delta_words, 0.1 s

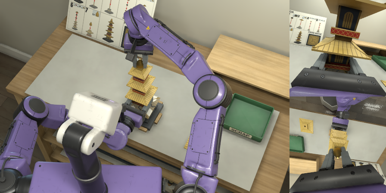R -39 1114 918, 0 100 0, -99 0 11, 25. L -35 1331 926, 46 0 89, 89 0 -46, 57. Camera 1448, -2 82 57, 100 2 0

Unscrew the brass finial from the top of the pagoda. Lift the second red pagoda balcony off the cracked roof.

R up 1 cw 12 open 11 L right 0 tipaway 0 close 10
